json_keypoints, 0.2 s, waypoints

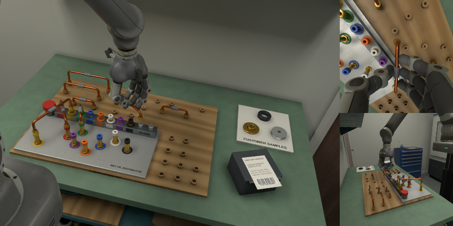R 612 -47 127, 6 -3 -100, 83 -55 6, 8, tips 0 -16 176, 30 13 178, 0 16 178, -30 13 178. Base. Camera -120 -318 758, 75 13 -65, 26 -96 9
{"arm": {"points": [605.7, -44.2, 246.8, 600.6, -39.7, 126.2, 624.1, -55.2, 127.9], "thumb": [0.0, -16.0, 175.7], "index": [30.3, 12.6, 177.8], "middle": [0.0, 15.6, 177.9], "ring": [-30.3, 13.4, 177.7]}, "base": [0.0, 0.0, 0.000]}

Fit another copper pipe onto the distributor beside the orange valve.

{"arm": {"points": [571.8, -8.0, 250.8, 569.4, -5.2, 130.4, 584.5, -18.3, 131.5], "thumb": [0.0, -6.6, 172.2], "index": [30.3, 7.0, 175.9], "middle": [0.0, 10.9, 176.0], "ring": [-30.3, 9.6, 176.7]}}
